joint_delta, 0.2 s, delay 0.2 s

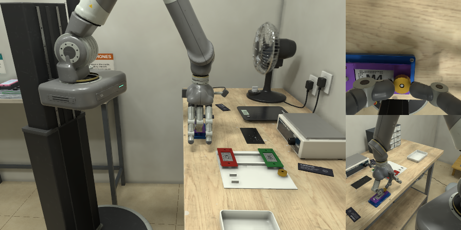R joints -17 28 0 125 -6 32 79, 474 124 41, 0 1 -100, 30 -95 -1, 18, tips 0 -24 158, 30 111 167, 0 18 160, -30 111 168. Torso joints 822. Camera 705 -758 459, -33 87 -38, 94 35 -1

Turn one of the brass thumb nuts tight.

R377508367501626508870485t500502499i500500500m500498499r500506495
